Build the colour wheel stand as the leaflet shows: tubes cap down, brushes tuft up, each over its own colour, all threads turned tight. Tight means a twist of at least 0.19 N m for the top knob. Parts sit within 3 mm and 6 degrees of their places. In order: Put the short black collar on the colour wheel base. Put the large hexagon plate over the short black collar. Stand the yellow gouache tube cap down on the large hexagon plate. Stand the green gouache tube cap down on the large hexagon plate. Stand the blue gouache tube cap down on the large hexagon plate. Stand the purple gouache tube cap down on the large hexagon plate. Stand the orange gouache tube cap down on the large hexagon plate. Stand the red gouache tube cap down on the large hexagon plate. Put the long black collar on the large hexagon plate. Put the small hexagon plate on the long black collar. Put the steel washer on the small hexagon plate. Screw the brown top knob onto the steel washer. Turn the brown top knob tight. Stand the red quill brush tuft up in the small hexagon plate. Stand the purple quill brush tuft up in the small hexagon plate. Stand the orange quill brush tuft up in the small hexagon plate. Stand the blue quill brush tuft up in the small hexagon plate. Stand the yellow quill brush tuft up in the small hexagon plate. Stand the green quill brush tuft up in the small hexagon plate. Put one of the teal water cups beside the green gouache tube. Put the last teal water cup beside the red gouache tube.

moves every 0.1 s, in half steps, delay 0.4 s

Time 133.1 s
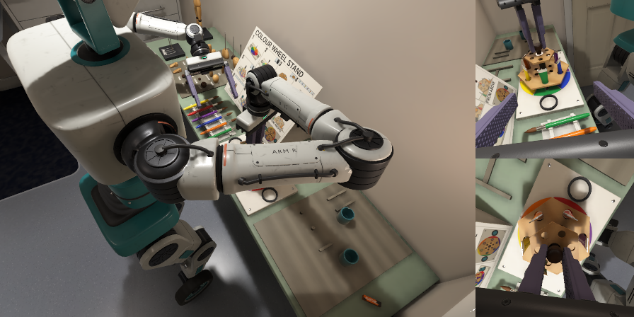C555 R511666376500600500431500428025e545587310 L480659422534547419408500461128e383612473

hold
hold
hold
R499500498500490500500
R499500498500450500500
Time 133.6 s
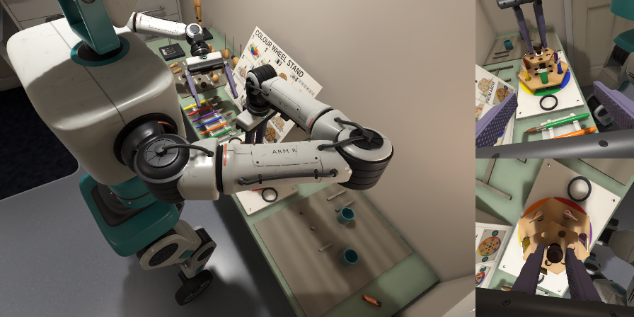C555 R511666376500600500431500428035e545587310 L480659422534547419408500461128e383612473

R500500500500408500500e500496500
R500502500500388500500
R500502500500384500500
R500500500500384500500e500496500
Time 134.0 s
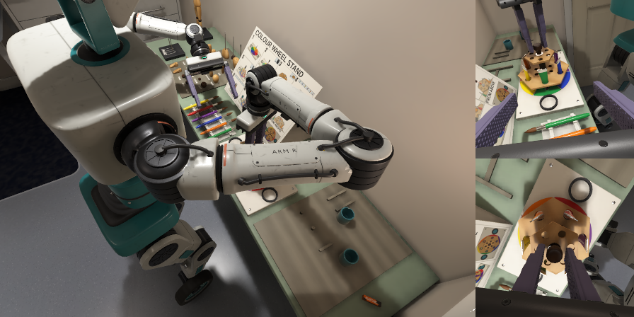C555 R511666376500600500437500423034e545587310 L480659422534547419408500461128e383612473

R501498502500384500500
R500500500500384500500
R500500500500384500500
R500500500500384500500e500494500
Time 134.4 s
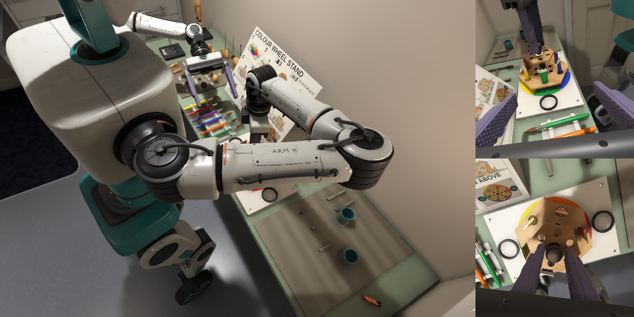C555 R510666375500600500515500401034e545586310 L480659422534547419408500461128e383612473

R500500500500384500500
R500500500500384500500
R500500500501384502500e501496494
R500500500501384502500
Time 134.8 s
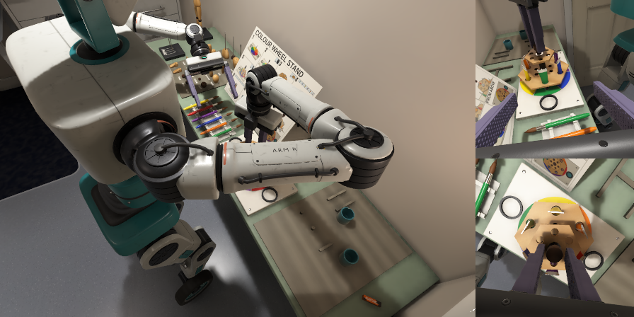C555 R511666376500600500586500449034e545586310 L480659422534547419408500461128e383612473

R500500500500384500500
R500500500500384500500
R500500500500384500500e500494500
R500500500500384500500
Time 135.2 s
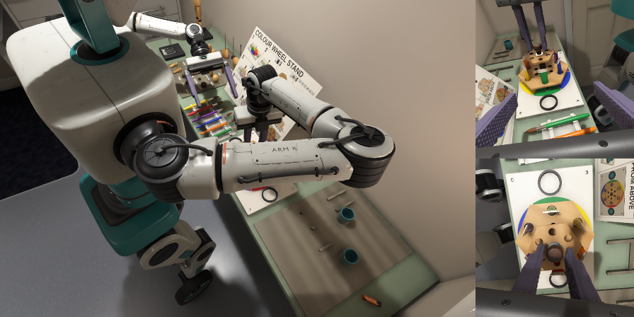C555 R511666376500600500594500535034e545585310 L480659422534547419408500461128e383612473

R500500500500384500500
R500500500500384500500
R500500500500384500500e500494503
R500500500500384500500
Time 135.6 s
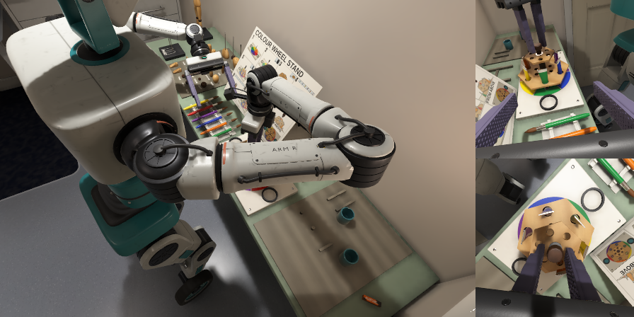C555 R511666375500600500532500595034e545585310 L480659422534547419408500461128e383612473

R500500500502384499500
R500502500500384500500
R500500500500384500500e500494500
R500500500500384500500
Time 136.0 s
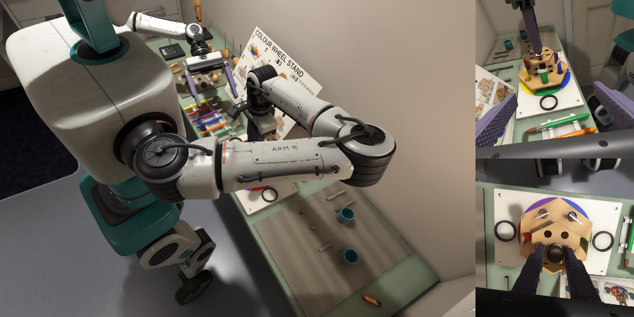C555 R511666376500600500447500585034e545584310 L480659422534547419408500461128e383612473

R500500500502392499480
R500500500502432499500
hold
hold
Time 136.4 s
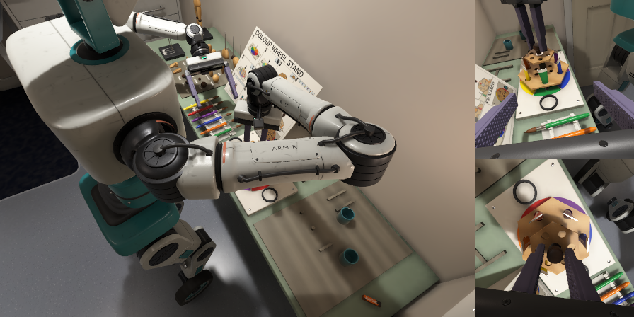C555 R511666376500600500401500513034e545584310 L480659422534547419408500461128e383612473

hold
hold
hold
hold
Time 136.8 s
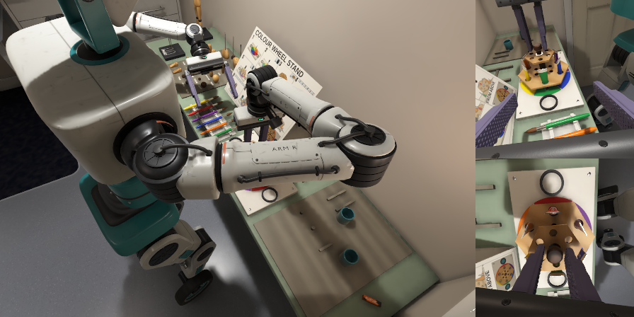C555 R511666375500600501404500472027e545584310 L480659422534547419408500461128e383612473

hold
hold
R500502500
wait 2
R500502500498544501500
R500502500498590501500e500498503
R500502500500606500500
R500502500500608500500
R500502500500608500500
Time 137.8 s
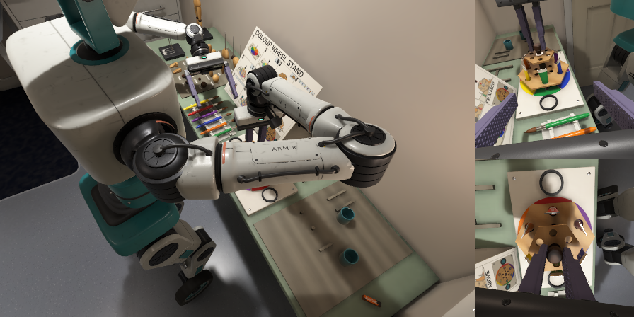C555 R511666375500600501403500477025e545584310 L480659422534547419408500461128e383612473

R500502500500608500500e500500500
R500502500500608500500
R502502499498608501500
R502502499500608500500
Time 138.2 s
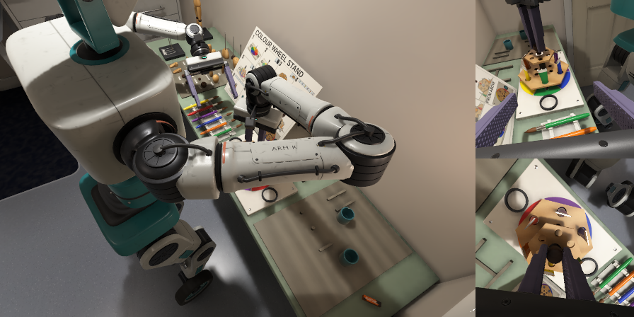C555 R510666376500600500416500554025e545584310 L480659422534547419408500461128e383612473

R502502499500608500500e500498500
R502502499500608500500
R502502499500608500500
R502502499500608500500
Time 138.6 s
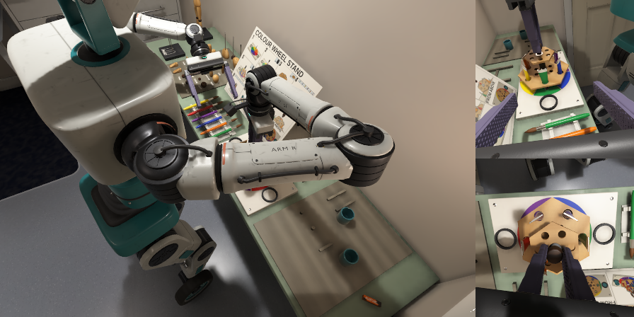C555 R510666376500600500482500598025e545585311 L480659422534547419408500461128e383612473

R502502499500608500500e500500497
R502502499500608500500
R500502497500608500500
R500502497500608500500
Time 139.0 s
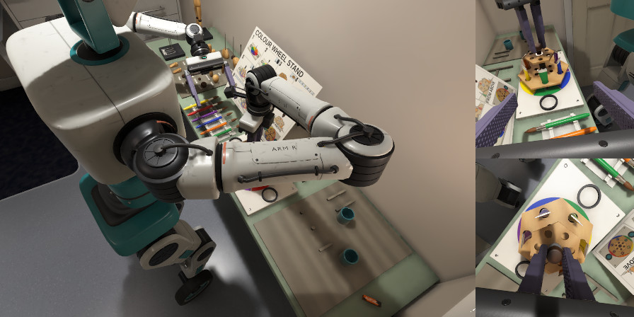C555 R510667376500600500560500580025e545585311 L480659422534547419408500461128e383612473

R500500497500608500500e500498500
R500500497500608500500
R500500497498608501500
R500500497498608501500
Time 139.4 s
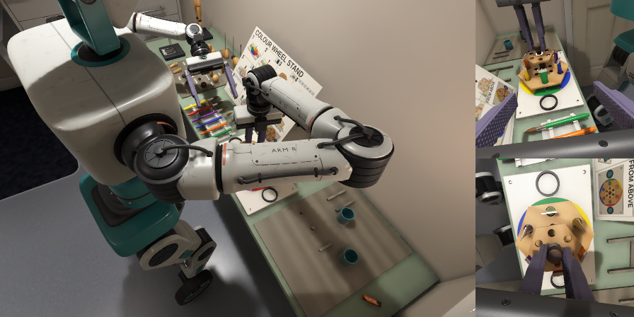C555 R511667376500600500599500511025e545586311 L480659422534547419408500461128e383612473

R499500498500608500500e500498500
R499500498500608500500
R499500498500608500500
R499500498500608500500
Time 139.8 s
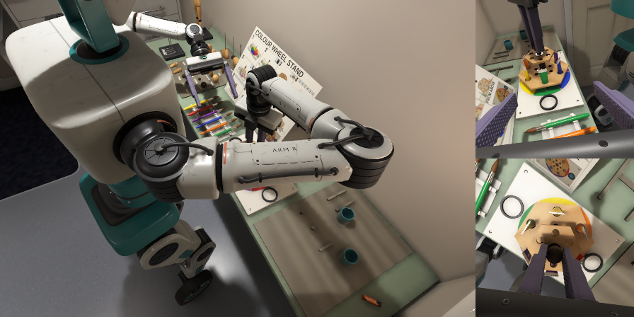C555 R511667376500600500575500434025e545586310 L480659422534547419408500461128e383612473

R499500498501608502500e499502498
R499500498501608502500
R499500498500600500500
R500500500500562500500
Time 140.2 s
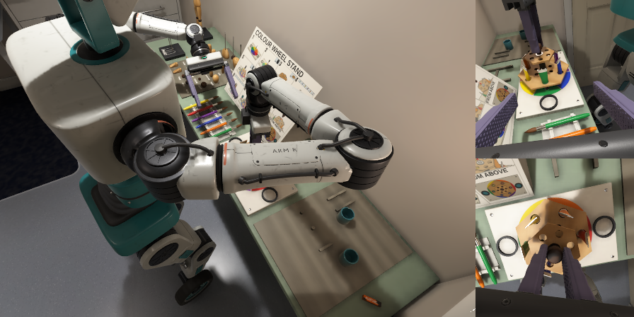C555 R511667376501600500513500401025e545587310 L480659422534547419408500461128e383612473

R500500500500522500500
hold
hold
R500500500500500500510
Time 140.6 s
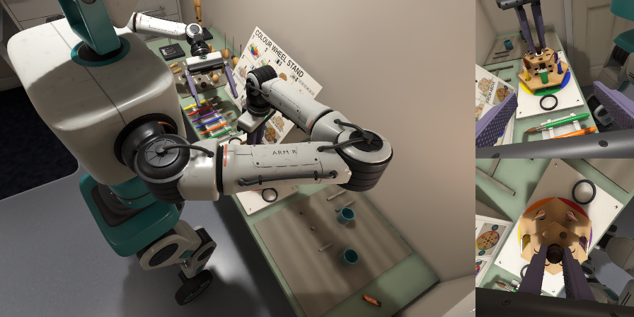C555 R511667376500600500434500425025e545587310 L480659422534547419408500461128e383612473

R500500500500500500509
hold
hold
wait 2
R500500500500492500500
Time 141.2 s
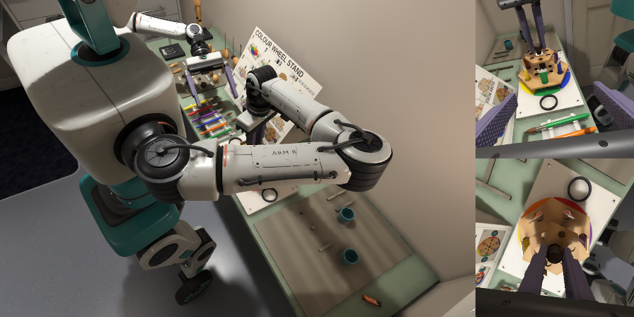C555 R511667376500600500431500428025e545588310 L480659422534547419408500461128e383612473

R500500500500452500500e500494500
R500500500500410500500
R500500500500392500500
R500500500500388500500e500494500
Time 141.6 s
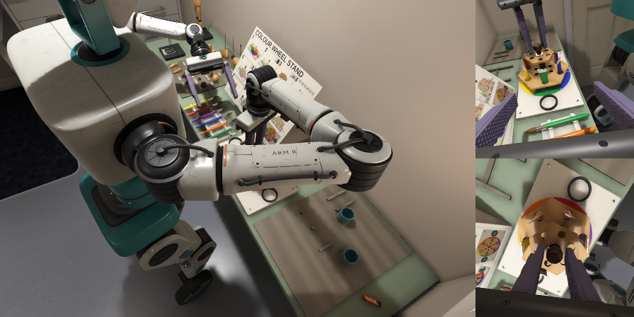C555 R511667375500600500431500427034e545588310 L480659422534547419408500461128e383612473

R500500500500388500500
R500500500500388500500
R500500500500388500500
R500500500500388500500e500494500
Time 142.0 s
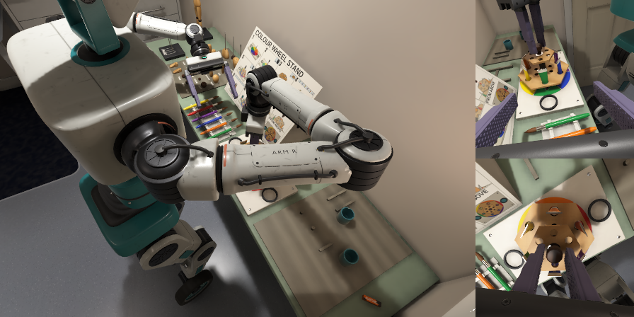C555 R511667376500600500491500400034e545587310 L480659422534547419408500461128e383612473

R500502500500388500500
R498500501500388500500
R500500500500388500500
R500500500500388500500e500494500
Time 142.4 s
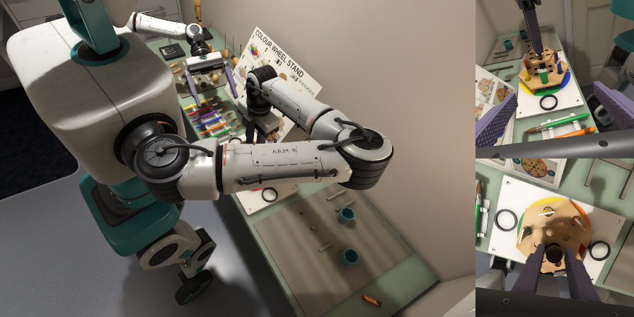C555 R511667376500600500569500428034e545587310 L480659422534547419408500461128e383612473

R500500500500388500500
R500500500500388500500
R500500500500388500500e500496500
R500500500500388500500
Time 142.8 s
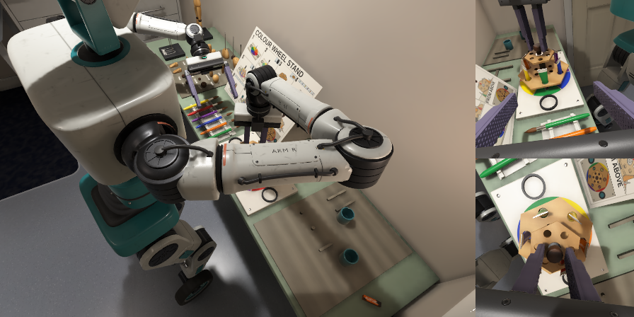C555 R511667376500600500600500505034e545586311 L480659422534547419408500461128e383612473

R500500500500388500500
R500502500500388500500
R500500500500388500500e500494500
R500500500500388500500
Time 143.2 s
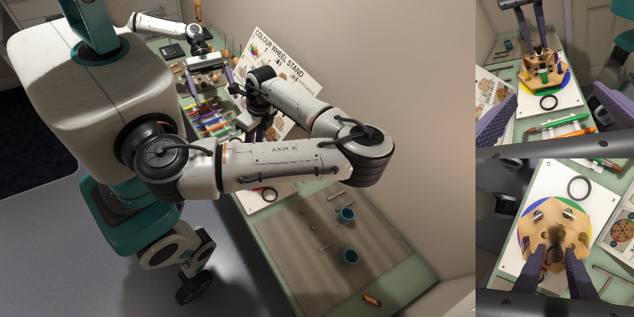C555 R511667376501600500562500579034e545585311 L480659422534547419408500461128e383612473

R500500500500388500500
R500500500500396500480
R500500500500436500500
R500500500
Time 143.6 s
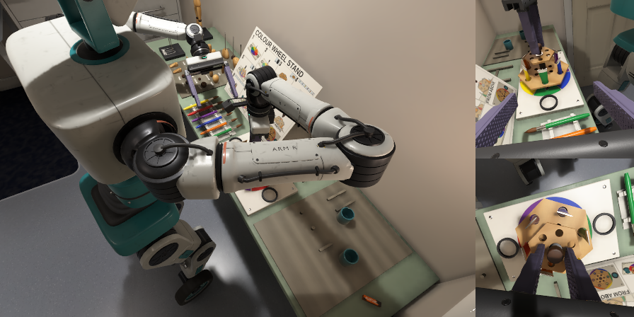C555 R511667376500600500481500598034e545585310 L480659422534547419408500461128e383612473

hold
R502500499499500498500
hold
hold
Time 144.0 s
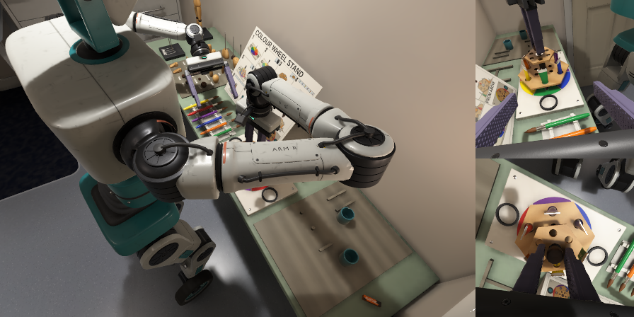C555 R510667376500600500428499570026e545585310 L480659422534547419408500461128e383612473

R500500500500500500500
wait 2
R502500499500544500500e498494501
R502500499500590500500
R502500499500606500500
R502500499500608500500
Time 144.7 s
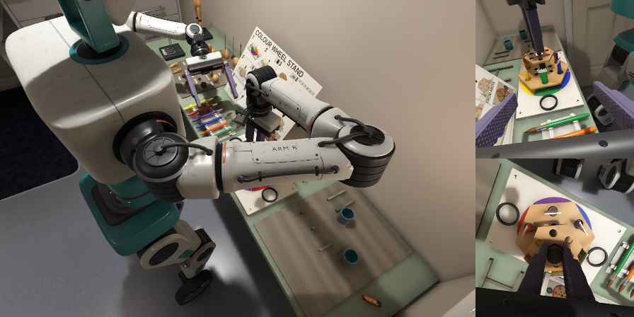C555 R510667376500600500428500570025e545585310 L480659422534547419408500461128e383611473

R502500499498610501500
R500500500498610501500e502498499
R499500498500608500500
R500500500500608500500
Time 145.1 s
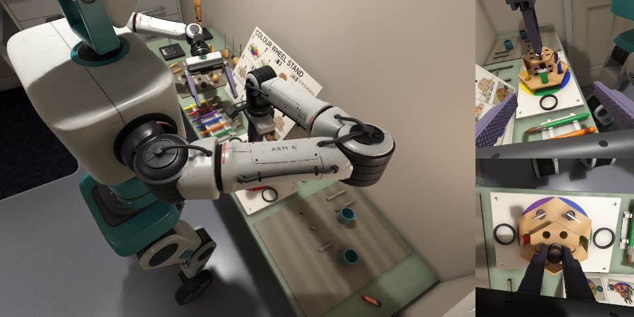C555 R510667376500600500463500593025e545585311 L480659422534547419408500461128e383612473

R500500500500608500500
R500502500500608500500e500498500
R500502500500608500500
R500502500500610500500
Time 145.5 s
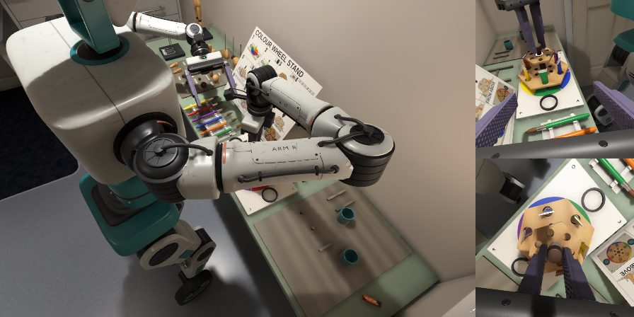C555 R511667376500600500542500591026e545585311 L480659422534547419408500461128e383612473

R500502500500610500500
R500500500500608500500e500500500
R500500500500608500500
R500500500500608500500
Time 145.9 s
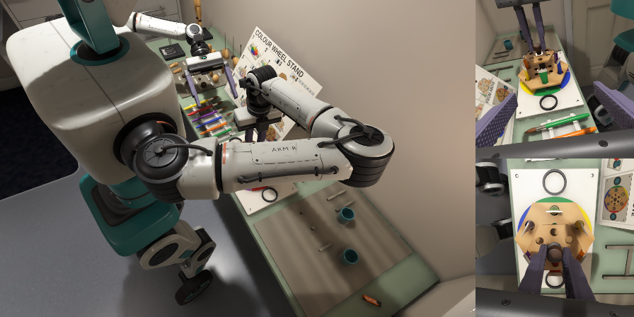C555 R511667376500600500597500523026e545585311 L480659422534547419408500461128e383612473

R500502500500608500500
R500502500500608500500e500498500
R502502499500608500500
R502500499500608500500
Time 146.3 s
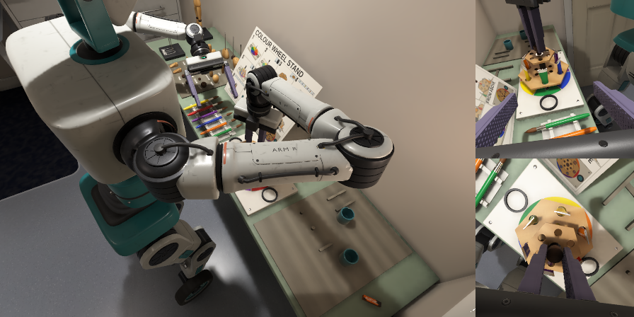C555 R510667376500600500584500445026e545586310 L480659422534547419408500461128e383612473

R500500500498608501500
R499500498498602501500
R500502500500564500500
R500502500500522500500
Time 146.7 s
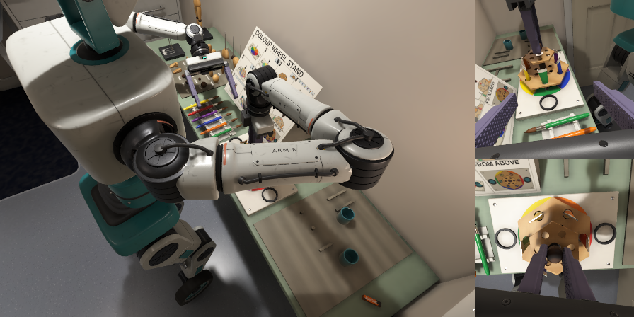C555 R511667376500600500518500402026e545586310 L480659422534547419408500461128e383612473

hold
hold
R500502500500532500500e500494500
R500502500500556500500
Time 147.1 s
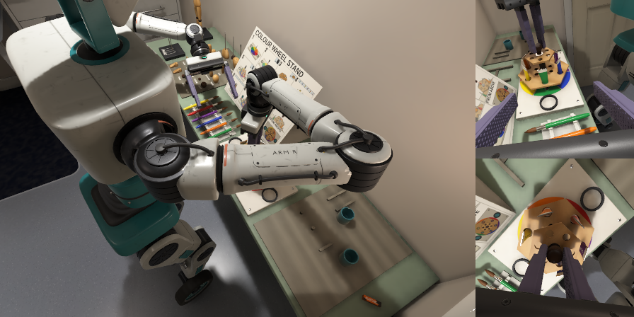C555 R511667376500600500454500411025e545588310 L480659422534547419408500461128e383612473

R500500500500540500500
hold
R500500500500504500500
hold
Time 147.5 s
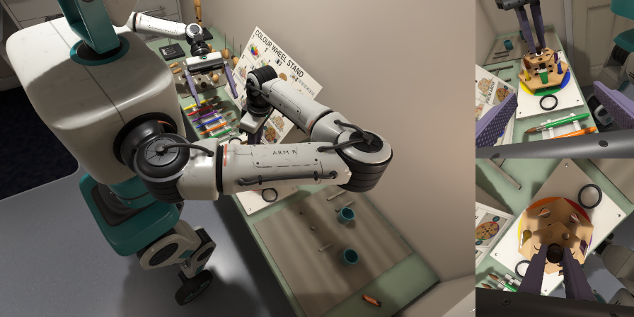C555 R511667376500600500444500417025e545587310 L480659422534547419408500461128e383612473

R500500500500502500515
hold
hold
hold
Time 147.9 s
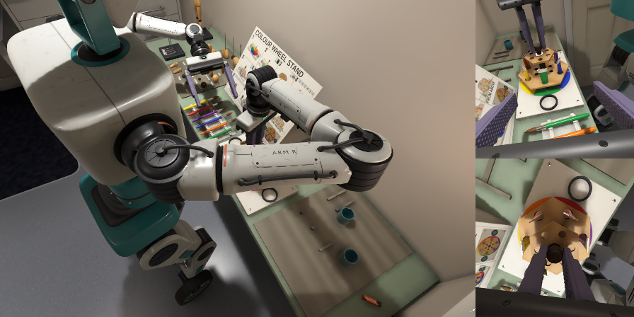C555 R511667376500600500431500428025e545587310 L480659422534547419408500461128e383612473

L500500500500502500500
R500490500 L497502502504512502500
R502476499500498500540 L494506505507526502500
R513460500502490503540 L490512510512546503500
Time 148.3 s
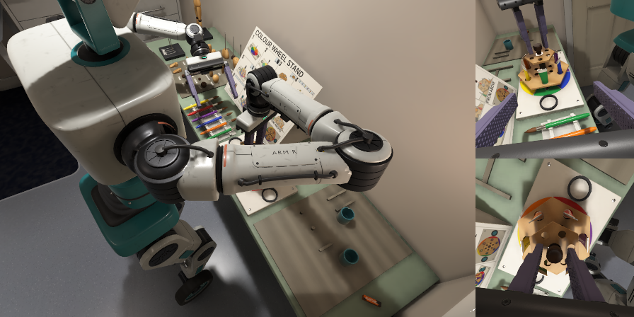C555 R511667376500600500431500428040e545587310 L480659422534547419408500461128e383612473

R528446504503478508529 L485516514518564501500e614494496
R556438508507458512500 L483520520523578498500e632482487
R578438512509438518500 L480522527526588495460
R590442511509428523500 L483520530527590493460
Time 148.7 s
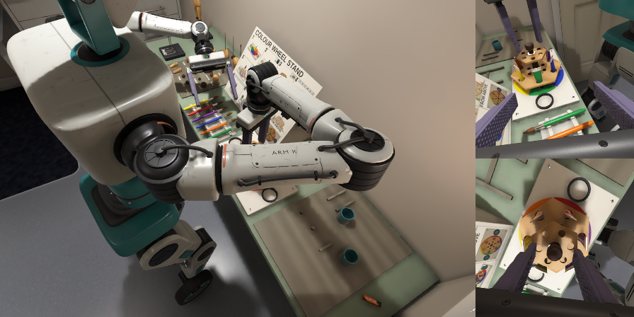C555 R511663375500600501432500427072e545586310 L479660422522550416403500475128e388612473

R589450509509428523500 L485520534524590489460e610470461
R566464506507444517500 L489522536524592485500e593446464
R541478502504462512500 L493522540520592480460e570438470
R520490500501482504500 L495520541516590478460e546442478
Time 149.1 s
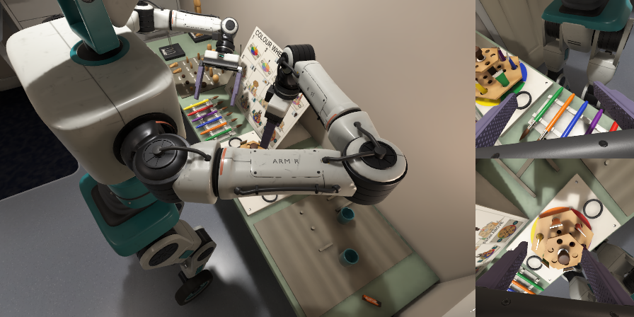C555 R525650377487599503462498407090e545583302 L475664427475564428406502535128e415610470

L499520538512590476460e526458488
L503518538508590474460e503468500
R500500500 L506518535503590473460e490478510
R500500500500500500500e500502500 L508518534497590475478e474482519
